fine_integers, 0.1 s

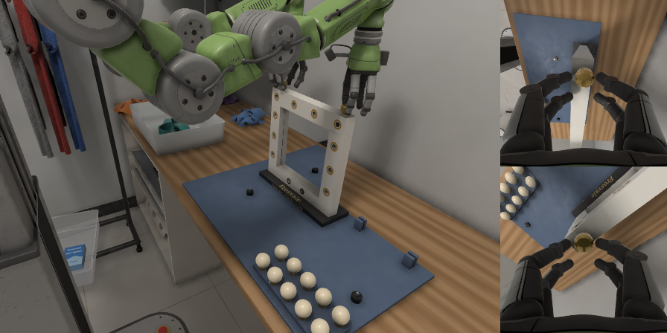R 658 -140 1139, 0 0 -100, 61 79 0, 35, tips 18 -26 146, 18 25 147, -18 25 147, -18 -25 146. L 643 123 1138, 0 0 -100, 100 7 0, 35, tips 19 25 146, 18 -25 147, -18 -25 146, -18 25 147. Base. Camera 40 -646 1391, 46 74 -50, 86 -52 2
65808,-14033,113897,10082,29713,-22,3500,1840,-2563,14631,1842,2537,14664,-1842,2520,14666,-1842,-2504,14636,64258,12253,113792,-21472,-22931,-2,3464,1869,2544,14643,1842,-2520,14666,-1842,-2482,14623,-1842,2509,14650,0,0,0

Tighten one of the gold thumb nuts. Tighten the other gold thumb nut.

66137,-13223,113905,2185,31310,-6,3495,1840,-2578,14629,1842,2548,14658,-1842,2480,14614,-1842,-2525,14631,65078,12623,113797,-14951,-27691,-82,3456,1868,2570,14696,1842,-2508,14672,-1842,-2456,14599,-1842,2483,14673,-16,-2,0
